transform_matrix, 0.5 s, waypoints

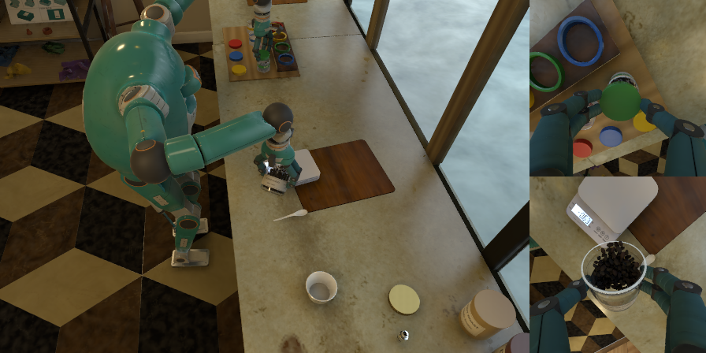R 401 -430 130, 4 5 -100, 86 -51 1, 62, tips 0 -43 145, 12 37 146, -12 36 146. L 427 248 82, 2 2 -100, -54 -84 -3, 50, tips 0 38 145, 12 -29 146, -12 -28 146. Base. Camera 283 -1107 983, 7 62 -78, 99 -10 1
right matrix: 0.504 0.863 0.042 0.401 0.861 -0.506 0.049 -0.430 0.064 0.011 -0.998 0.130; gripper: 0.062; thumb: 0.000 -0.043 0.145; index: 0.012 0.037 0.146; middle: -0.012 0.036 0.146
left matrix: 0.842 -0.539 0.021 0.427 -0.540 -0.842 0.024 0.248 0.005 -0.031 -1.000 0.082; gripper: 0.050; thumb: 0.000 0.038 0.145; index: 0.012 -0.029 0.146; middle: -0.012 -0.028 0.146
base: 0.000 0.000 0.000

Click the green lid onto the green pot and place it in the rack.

right matrix: 0.504 0.863 0.043 0.401 0.861 -0.505 0.050 -0.430 0.064 0.012 -0.998 0.131; gripper: 0.048; thumb: 0.000 -0.004 0.133; index: 0.012 0.004 0.137; middle: -0.012 0.004 0.137
left matrix: 0.842 -0.539 0.021 0.431 -0.539 -0.842 0.014 0.238 0.010 -0.023 -1.000 0.077; gripper: 0.035; thumb: 0.000 0.010 0.138; index: 0.012 -0.009 0.141; middle: -0.012 -0.009 0.140
